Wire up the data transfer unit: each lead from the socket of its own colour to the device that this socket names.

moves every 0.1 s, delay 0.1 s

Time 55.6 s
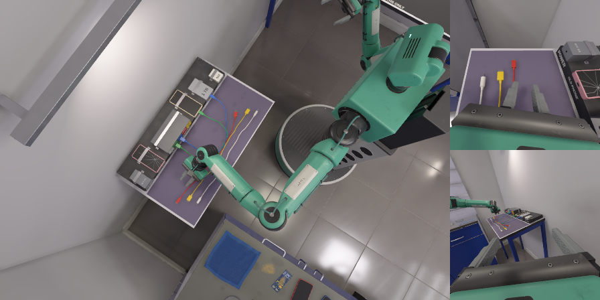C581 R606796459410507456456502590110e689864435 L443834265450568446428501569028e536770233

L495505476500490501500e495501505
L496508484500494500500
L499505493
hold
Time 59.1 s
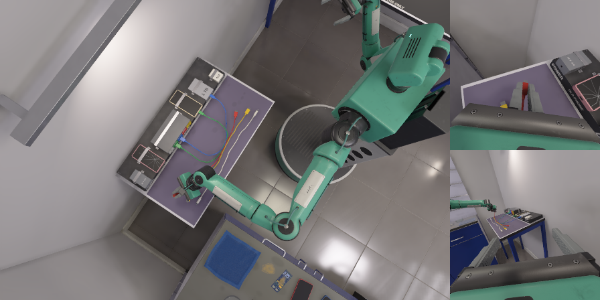C581 R606796459410507456456502590110e689864434 L434827252434567467456501590012e548771224

L496494514500517501500
L495496517501518501500
L495497518501518500500
L495499518500517500500
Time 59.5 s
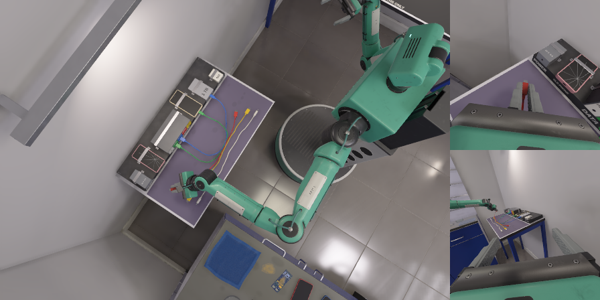C581 R606796459410507456456502590110e689864434 L432825259427567487482500598012e552771222

L495501518500518500500
L496502517500518500500e497502502
L496503517500518500500
L496505516500518500500
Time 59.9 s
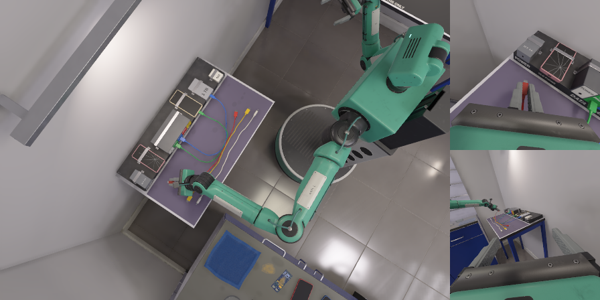C581 R606796459410507456456502590110e689864434 L429827267426567507509501600012e551770222

L496507516500518500500
L497509516500517500500
L497509515500517500500
L496510514500517500500
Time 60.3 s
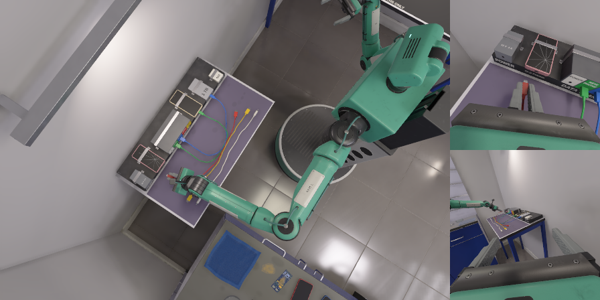C581 R606796459410507456456502590110e689864435 L427831274431568526536500593012e548770224

L495509514500515501500
L492509513500510501500
L490507511500505500500
L494504506500502500500
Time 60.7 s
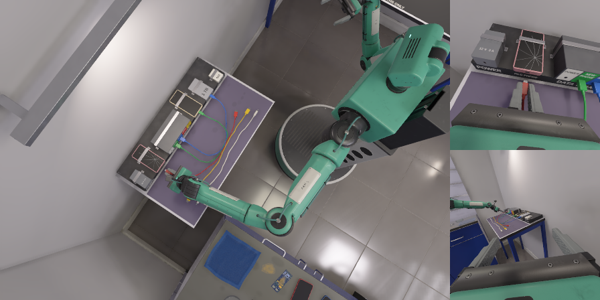C581 R606796458410507456456502590110e689864435 L423836280437567539552500585012e543770228

hold
hold
hold
L499498502
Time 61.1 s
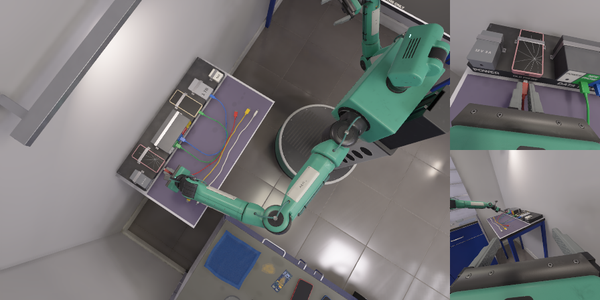C581 R607796458410507456456502590110e689864434 L422837280437567539553500585012e540770230

L497498504
L497498504
L497498503
L498498502
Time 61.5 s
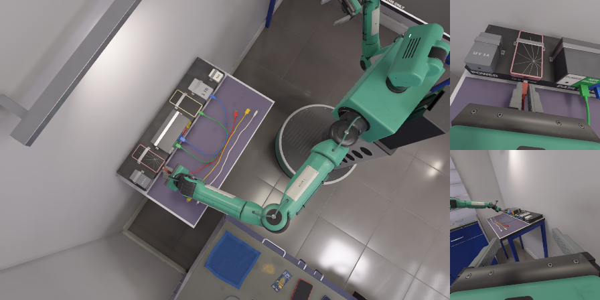C581 R606796459410507456456502590110e689864434 L420836282437567539553500585012e539770231

L498498502
L497498503
L497498503
L496498504
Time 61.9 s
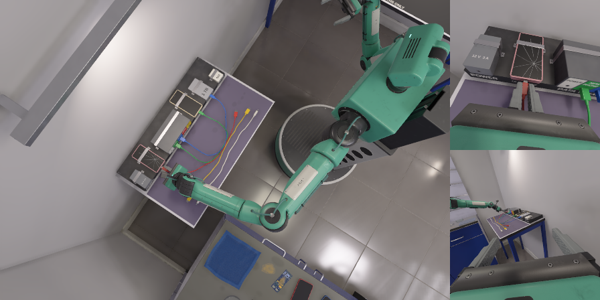C581 R607796458410507456456502590110e689864435 L419836283437567539553500585012e537770232

L494498505
L494498505
L493498505
hold
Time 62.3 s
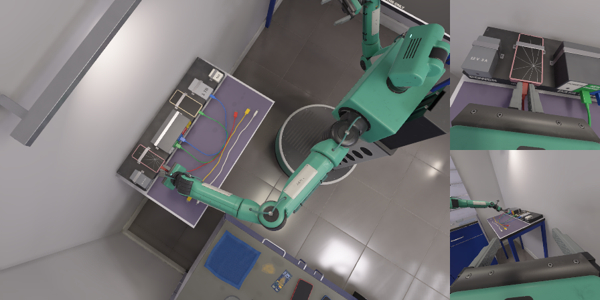C581 R607796458410507456456502590110e689864435 L417836283438568539553500585012e536770233

hold
hold
L498498502
L500498501
L502498500
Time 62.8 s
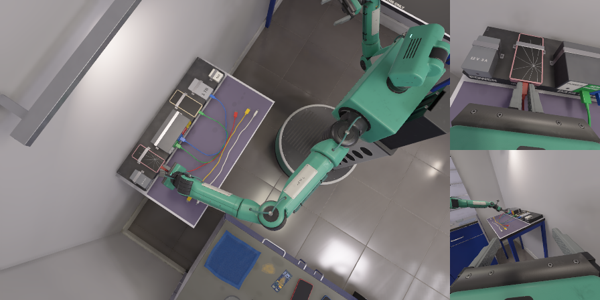C581 R606796459410507456456502590110e688864435 L417836283438568539553500585012e536770233

L503498500
L503498500
hold
hold
L502498500500501500516
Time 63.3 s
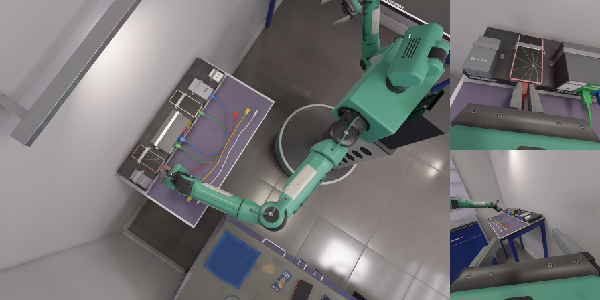C581 R606796459410507456456502590110e689864434 L418836283437567539553500585012e536770233

hold
L501498500500500500500
L502497500
L508490498
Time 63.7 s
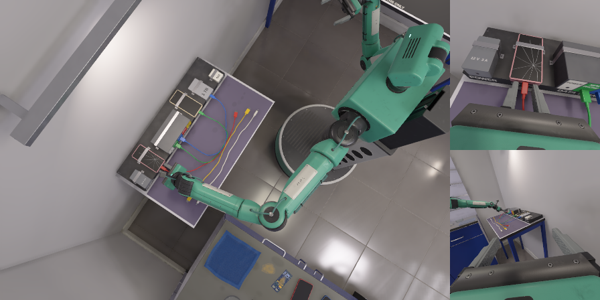C581 R607796459410507456456502590110e689864435 L418836283437567540553500585028e536770233

L515483498500502500500
L526484508499508500500
L536491520499513500500e518503488
L541497527499516500500e517505489
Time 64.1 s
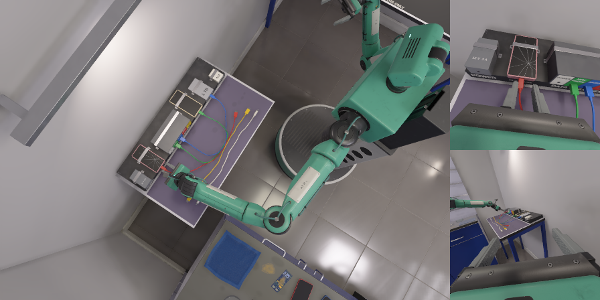C581 R606796458410507456456502590110e689864435 L424831284440568542558500582028e542770229

L542500530499517499500
L542501532499518499500
L542502531499518499500
L541501531499518499500
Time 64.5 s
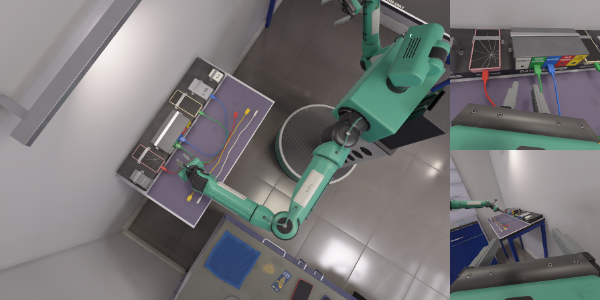C581 R606796458410507456456502590110e689864434 L442831297452569555576501565028e548771224

L541501530499517499500e504504498
L542501531499517499500
L542501531499518499500
L542501530499518499500
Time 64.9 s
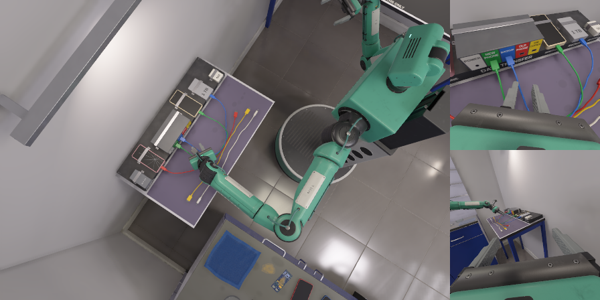C581 R606796459410507456456502590110e689864434 L457832309467570563589501546028e551772223

L542501530499518500500
L542501530499518500500
L541501529499517499500e492502506
L541501530499517499500e490503507
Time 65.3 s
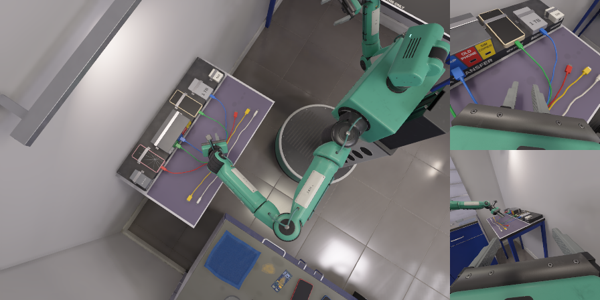C581 R606796459410507456456502590110e689864434 L477833324488572569599501517028e549772223

L541501529499517499500
L540502528499516499500
L535503525499515499500
L525506520499510500500
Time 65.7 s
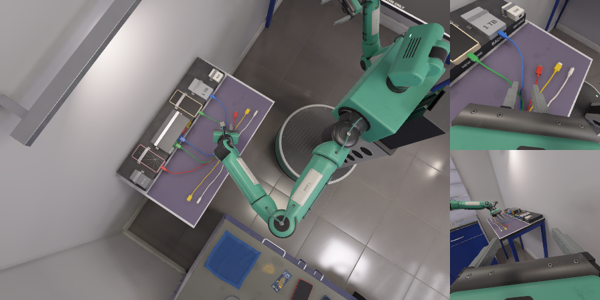C581 R606796459410507456456502590110e689864434 L495835337506573568600500491028e545772226

L514509512500505500500
L506505505
L502500501
hold
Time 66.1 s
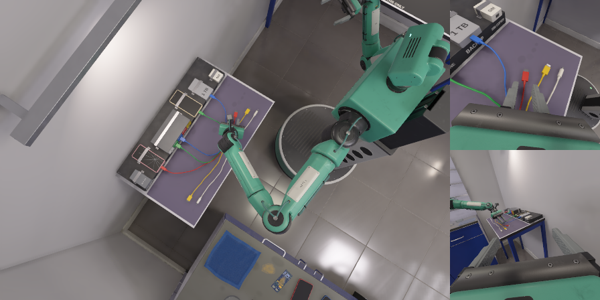C581 R606796459410507456456502590110e689864434 L502838343513573567598499481028e540771230

hold
L503504509
L505509517500499500500
L505512519
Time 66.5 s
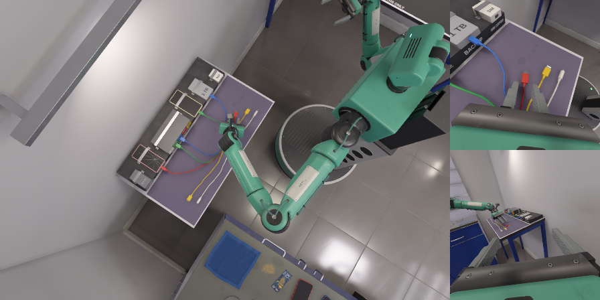C581 R607796458410507456456502590110e689864434 L502839346513573567598499481028e539771231

L505513516499499500500
L504512511
L503509506
L502504503
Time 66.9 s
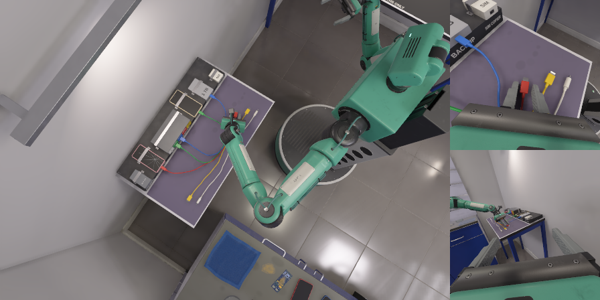C581 R606796459410507456456502590110e689864434 L503844352513574566598499483028e533770236

L501500501
hold
hold
L501500501500500500472
hold
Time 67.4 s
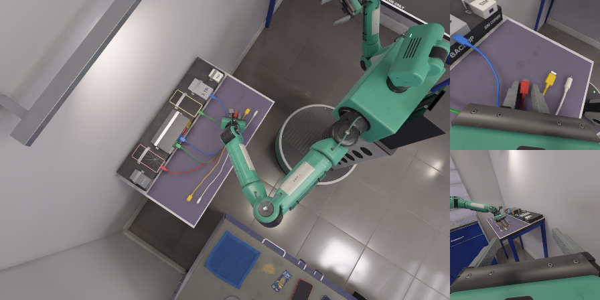C581 R607796458410507456456502590110e689864434 L504846352512574567598499483027e532770237

hold
hold
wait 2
L499490495500498500500
L494480489500496500500
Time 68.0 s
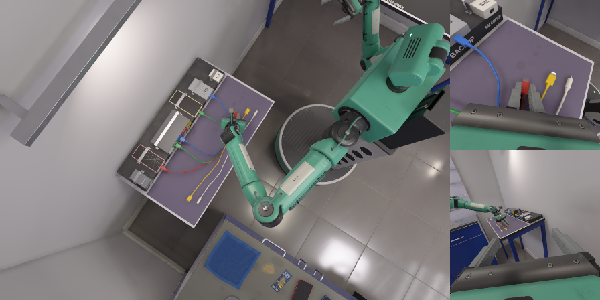C581 R606796459410507456456502590110e689864434 L503845352512574567599499483016e532770237

L486478485500490500500
L480481485500485500500
L477486486500483500500
L474489486500482501500
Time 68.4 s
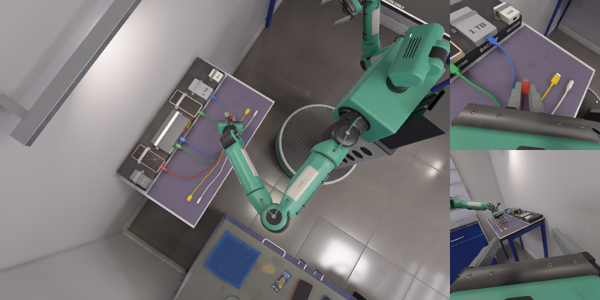C581 R607796458410507456456502590110e689864434 L496837346501574568600499501016e539770231

L474493485500481501500e510502494
L474495485500481500500e508504495
L473496485500481500500
L472498484500481501500
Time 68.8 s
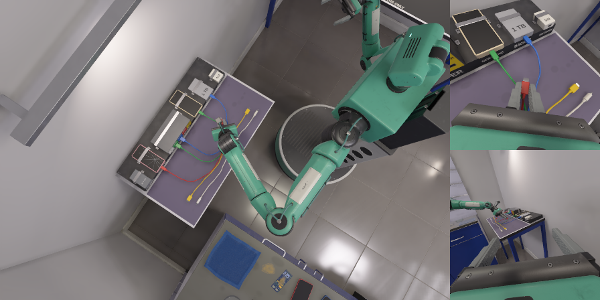C581 R606796458410507456456502590110e689864434 L484834339481574565596499529016e543771228

L472499484500481501500
L473498484500482500500
L473497484500482500500
L473497483500481500500
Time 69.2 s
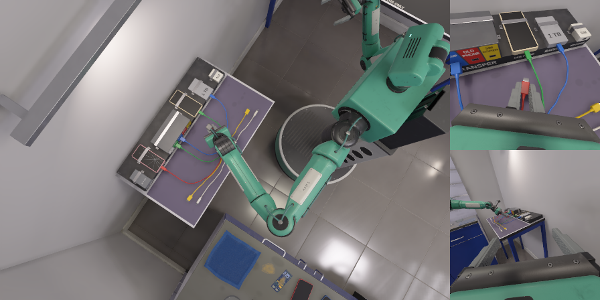C581 R606796459410507456456502590110e689864434 L471834332464574557584499554016e544771227

L473497483499481500500
L474496484499481500500
L474496485500482501500
L475496487500484501500
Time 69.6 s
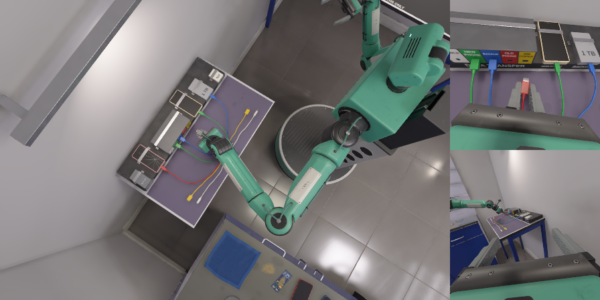C581 R606796459410507456456502590110e689864434 L459833324449574544565500576016e542771228

L478500495500489500500
L483504502500494500500
L491503503
hold
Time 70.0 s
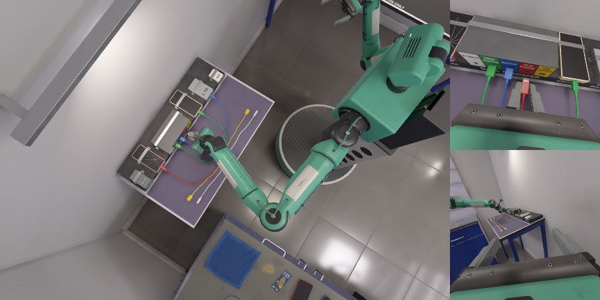C581 R606796459410507456456502590110e689864434 L449835323443574536553500585016e538770232

hold
hold
hold
L499498502
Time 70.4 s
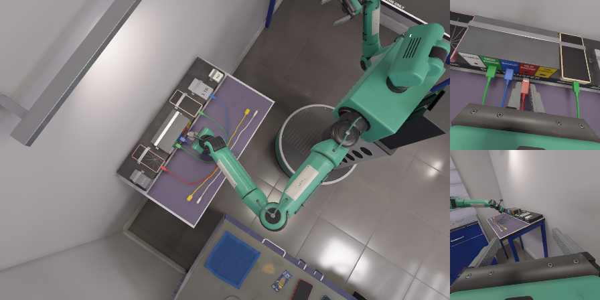C581 R607796458410507456456502590110e689864434 L449834323443574536553500585016e537770232

L497498503
L496498503
L497498503
L498499502
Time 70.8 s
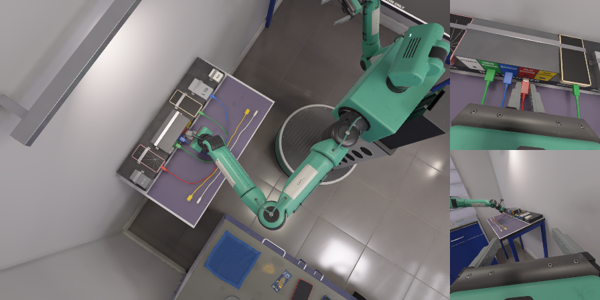C581 R606796459410507456456502590110e689864434 L448834324443574536553500585016e536770233

L498499502
L497498503
L496498504
L495499505
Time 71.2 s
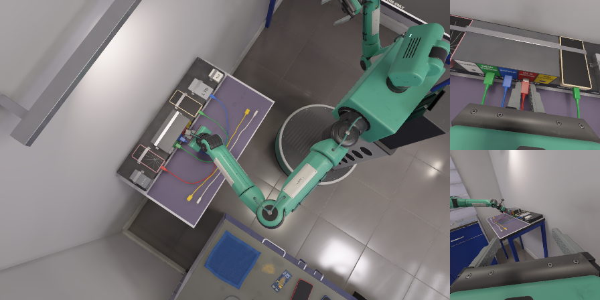C581 R607796458410507456456502590110e689864434 L446834325443574536553500585016e534770235

L494499505
L493499506
L492499506
hold
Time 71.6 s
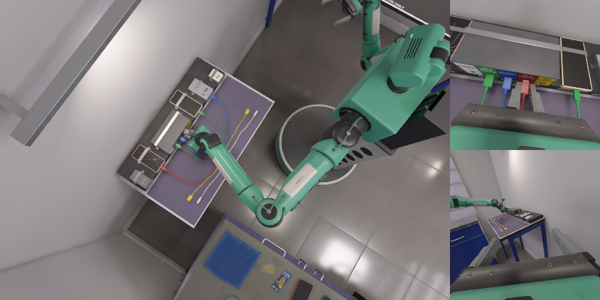C581 R607796458410507456456502590110e689864434 L445834325444575535553500585016e533770236

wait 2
L498499502
L500499501
L502498500
L503498500500500501500
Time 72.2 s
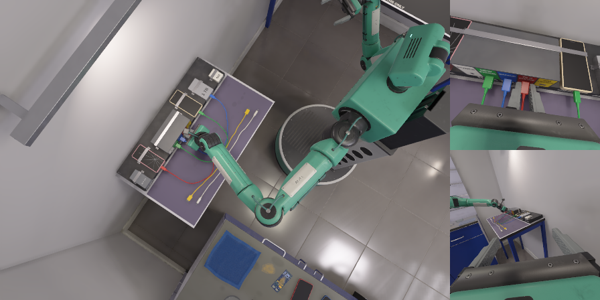C581 R606796459410507456456502590110e689864434 L445834326443574536553500585016e533770236

hold
hold
L502498501500500500512
hold
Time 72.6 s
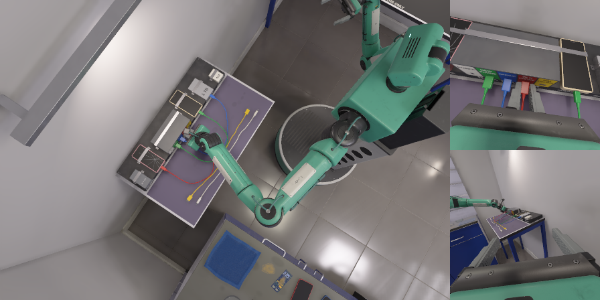C581 R606796459410507456456502590110e689864434 L445834326443574535553501585016e533770236

hold
L502497499
L507490497501501500500
L514483495500503500500
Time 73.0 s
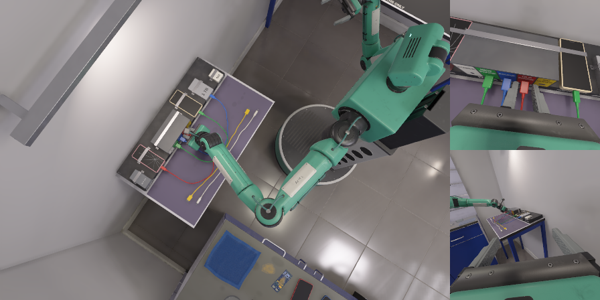C581 R606796459410507456456502590110e689864434 L445834326443574535553501585028e533770236

L522485499500508501500
L526492505500514500500
L527498508500517500500e510503493
L527500510500518500500e510504494
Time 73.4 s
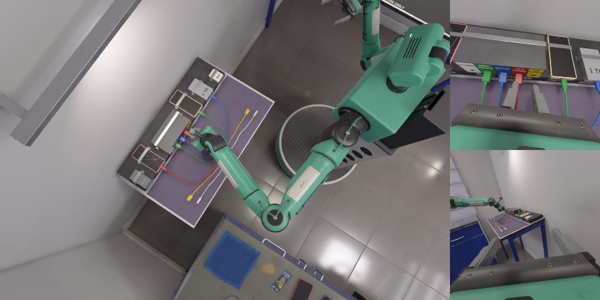C581 R607796458410507456456502590110e689864434 L452829325446574540560500580028e539770231

L527501511500518500500e507503495
L527501510500518500500
L527502510500518500500
L527502510500518500500
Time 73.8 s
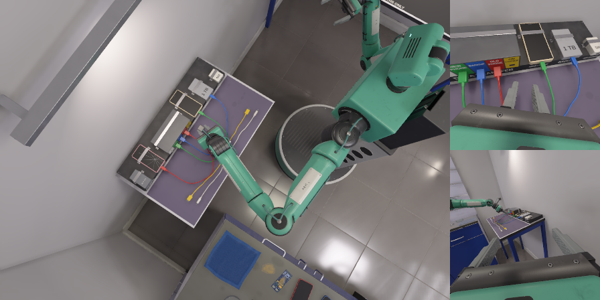C581 R606796459410507456456502590110e689864434 L465830330461574555582500558028e543771228

L528501510500518500500
L528501510499518500500
L527502510499518500500
L527502510500518499500
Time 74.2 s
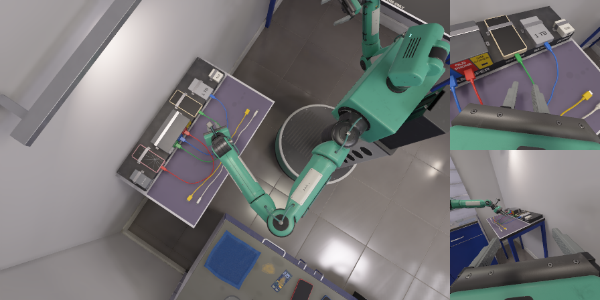C581 R606796459410507456456502590110e689864434 L476831335477574563594501534028e544771227

L528502509500518499500
L528501509500518500500
L528501509500518500500
L527502508499518500500
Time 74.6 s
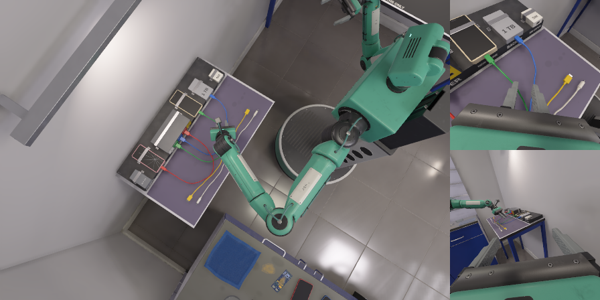C581 R606796459410507456456502590110e689864434 L488832339496574567600500507028e543771228

L527502508499518500500
L527501509500518500500
L527501509500518500500
L527502509500517500500
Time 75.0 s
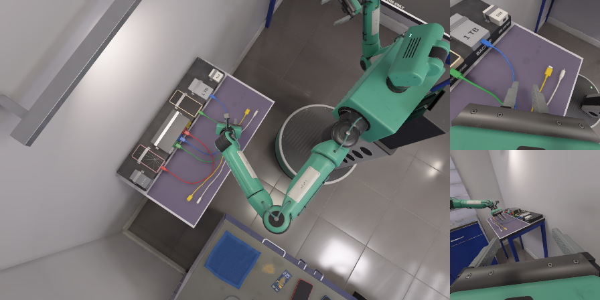C581 R606796459410507456456502590110e689864434 L499833343514575565598500479028e540771230

L526502508500516500500
L525503508500515500500
L519507507499511500500
L512509506499507500500
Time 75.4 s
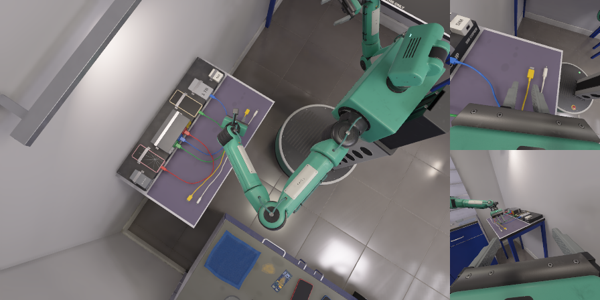C581 R606796459410507456456502590110e689864434 L510835347530575560590500456028e535770234

L506506504
hold
hold
hold
